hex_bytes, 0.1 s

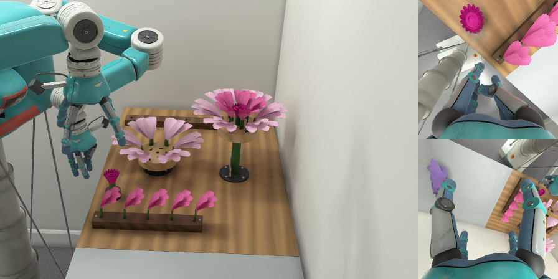R -213 499 838, 0 100 0, 43 0 90, 126, tips 0 -73 123, 72 0 123, 0 72 123, -72 0 123. L -305 789 1122, 13 99 0, 99 -13 -1, 0, tips 0 -26 106, 18 0 131, 0 -33 133, -18 0 131. Base. Camera 946, 2 52 85, 100 -4 0

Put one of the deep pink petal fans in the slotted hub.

8008008008008008000008008008008008008008008008008008008007947D58AE800800800FFF800800800800800800800800800800800800800800800
